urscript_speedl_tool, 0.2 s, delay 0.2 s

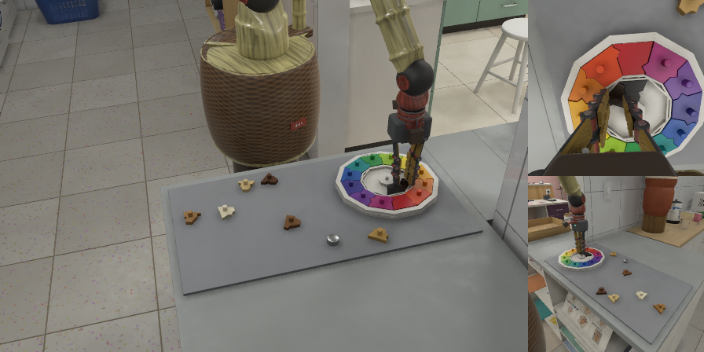R 305 869 1117, 0 100 0, -98 0 -20, 22. Base. Camera 922, -3 60 80, 100 6 0

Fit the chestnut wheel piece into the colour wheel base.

speedl(in_tool([-0.020, 0.045, -0.084, 0.00, 0.00, -0.38]), a=5)
rq_move(212)
set_base([0.000, 0.000, 0.00])
